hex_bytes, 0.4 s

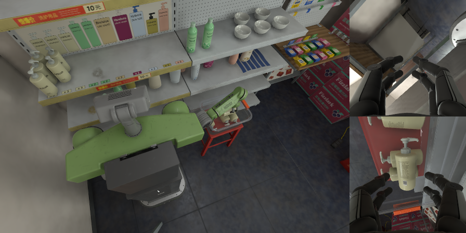R 453 1132 701, 8 97 21, -32 -17 93, 74, tips 19 -46 147, 18 45 146, -18 45 146, -18 -45 146. L -351 1411 89, 20 19 -96, 65 71 27, 20, tips 18 18 146, 18 -18 147, -18 -18 147, -18 18 147. Base. Camera 1863, 0 88 47, 100 0 0

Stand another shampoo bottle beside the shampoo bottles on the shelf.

7547DDB72801825803685800800800800800800800800800800800800800800800800800800D8E800800800800800800800800800800800800800800800
